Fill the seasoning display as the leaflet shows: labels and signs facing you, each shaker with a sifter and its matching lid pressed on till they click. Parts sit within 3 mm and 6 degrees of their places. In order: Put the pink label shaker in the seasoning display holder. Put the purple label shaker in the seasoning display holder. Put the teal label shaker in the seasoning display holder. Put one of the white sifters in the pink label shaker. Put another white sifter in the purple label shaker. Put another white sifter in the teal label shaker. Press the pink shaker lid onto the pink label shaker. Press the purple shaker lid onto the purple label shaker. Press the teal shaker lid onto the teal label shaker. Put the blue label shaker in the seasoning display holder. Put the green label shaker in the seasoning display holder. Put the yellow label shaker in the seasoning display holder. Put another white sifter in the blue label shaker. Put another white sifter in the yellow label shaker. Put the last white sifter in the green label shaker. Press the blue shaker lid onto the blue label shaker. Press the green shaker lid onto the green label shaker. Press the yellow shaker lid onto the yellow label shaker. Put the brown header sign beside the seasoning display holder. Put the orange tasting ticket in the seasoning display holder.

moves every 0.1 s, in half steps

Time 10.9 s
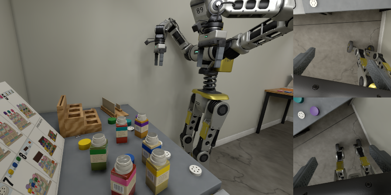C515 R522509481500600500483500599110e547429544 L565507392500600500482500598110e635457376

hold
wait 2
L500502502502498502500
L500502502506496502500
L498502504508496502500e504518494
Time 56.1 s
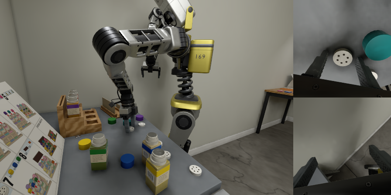C515 R512531509508576564599500487110e516426507 L484591409512599496532500595059e474495352

L500500500500500500460
L500500500500500500460
L500500500500500500490
L500500500500500500490
L500500500500500500490
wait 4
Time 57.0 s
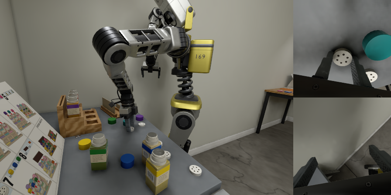C515 R512531509508576564599500488110e516426507 L484591409513599496532500595037e474495352

L490468503
L474436508
L451426515
L431434520
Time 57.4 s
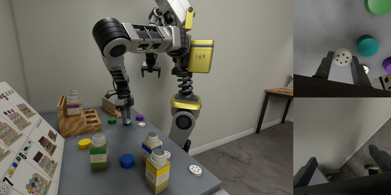C515 R512531509508576564599500487110e516426507 L477579411512599496532500595037e475490350

L419436523
L417436525
L415438525
L415440525e476472530
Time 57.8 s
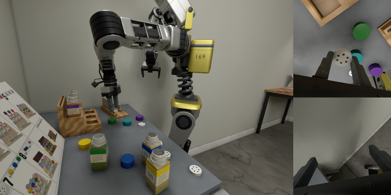C515 R512531509508576564599500488110e516426507 L459566416513599496532500595037e471485353

L415442525e474474532
L413444527e474478538
L411448527e473482544
L409450528e473482548
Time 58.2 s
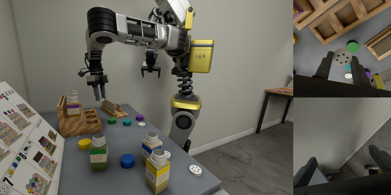C515 R512531509508576564599500488110e515426507 L440554422513599496532500595037e466480361

L408456528e471482556
L406460528
L404464528
L404468528
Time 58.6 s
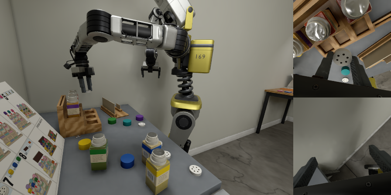C515 R512531509508576564599500488110e516426507 L420545428513599496532499595037e460477374

L406472528498498500500
L409476526
L423488523
L441504518
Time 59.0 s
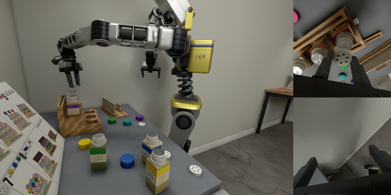C515 R512531509508576564599500488110e516426507 L403541433514599496532500595037e456479394

L464510508
L486506501500500502500
hold
hold
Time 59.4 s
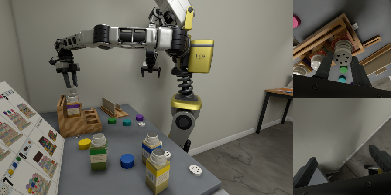C515 R512531509508576564599500488110e516426507 L400542434513599496532500595037e455481401

L502508502
L502516502
L502522500498500500500
L502524500
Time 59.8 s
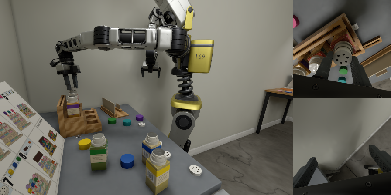C515 R512531509508576564599500487110e516426507 L400545434513599496532500595037e455482401

hold
L500508500
hold
hold
L500512500
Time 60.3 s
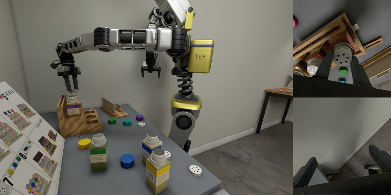C515 R512531509508576564599500487110e516426507 L400547434513599495532500595037e455483402

L500522498
L500526498
L500528498
L500524498
L500516498
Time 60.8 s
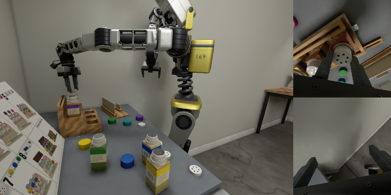C515 R513531509508576564599500487110e516426507 L400547434512599496532500595037e455484402

L500502498
L500488498e500484494
L500486498
L500488500
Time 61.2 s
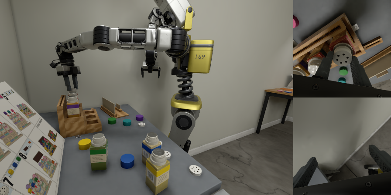C515 R512531509508576564599500488110e516426507 L400546434513599495532500595037e455482401

hold
hold
L500506500
L502512500500500500513
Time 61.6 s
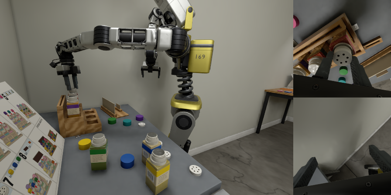C515 R512531509508576564599500487110e516426507 L400546434513599495532500595037e455482402

L502512500
hold
hold
hold
hold
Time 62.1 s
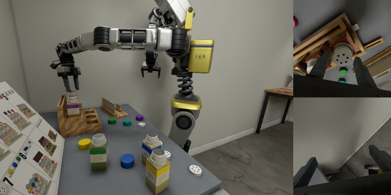C515 R512531509508576564599500487110e516426507 L400547434513599495532500595050e455483402

L508470500500508502507
L520444497502516506500
L540458492504526508500
L557496489504534508500
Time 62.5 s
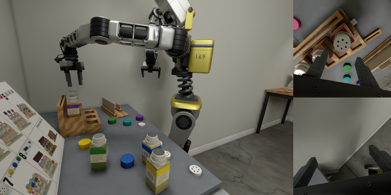C515 R512531509508576564599500487110e516426507 L405540433509600496542500591057e456477391

L567516488505540510500
L581518487509546511500e526490404
L597522484511554511500e534494402
L605526484513560509500e538504408
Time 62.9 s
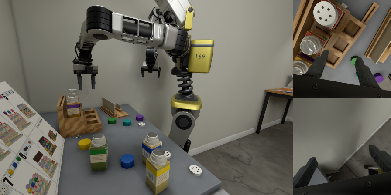C515 R512531509508576564599500487110e516426507 L424544430498600501573501568057e461476371

L607532485515560509500e541510417
L605536486514558507500e543520423
L605540486514558505500e546522429
L605544488516558505500e545522441
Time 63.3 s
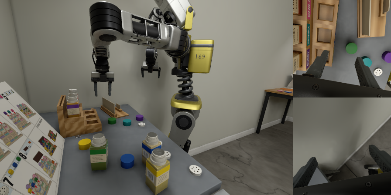C515 R512531509508576564599500487110e516426507 L446552427495599513595501531057e470479355

L603546488516556503500
L601548486516554501500
L601552484516554499500
L601556486516554497500
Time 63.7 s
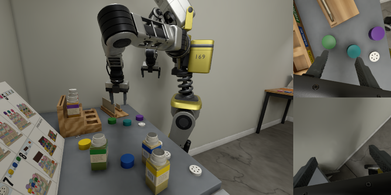C515 R512531509508576564599500487110e516426508 L468563424502597526600501491057e480484344

L599556486516552495500
L599556484516552495500
L597556484514550495500
L583548487512544495500e506510496
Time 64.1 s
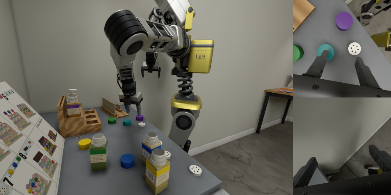C515 R512531509508576564599500487110e516426507 L487573421514593533591500459057e486489339

L563536488510534493500e504512500
L536520494506518496500e502508500
L514508497
hold
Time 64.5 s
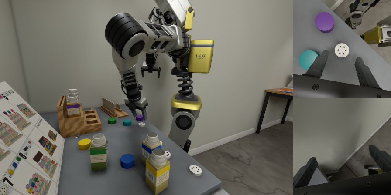C515 R512531509508576564599500488110e516426507 L496578420522591534584500445057e487490339

L498500500498500500500
hold
hold
L506522508
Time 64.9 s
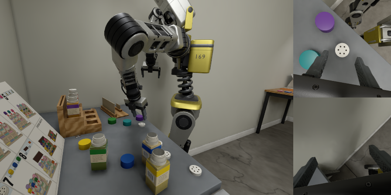C515 R512531509508576564599500488110e516426507 L495579420522592534584500445057e486490340

L511544515
L513550519502500498500
L511544517
L509532511
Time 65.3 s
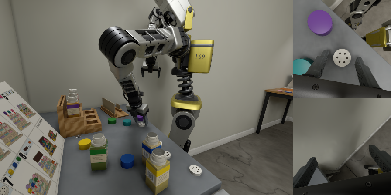C515 R512531509508576564599500488110e516426507 L498589424523591534583500445057e481496345

L506520508
L502510504
hold
hold
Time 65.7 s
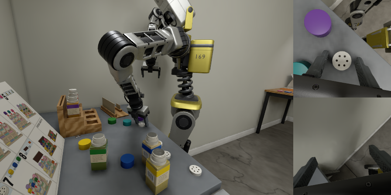C515 R512531509508576564599500487110e516426507 L499591424523591534583500445057e480498347

L500500500500500500460
L500500500500500500460
L500500500500500500460
L500500500500500500490
L500500500500500500490
L500500500500500500490
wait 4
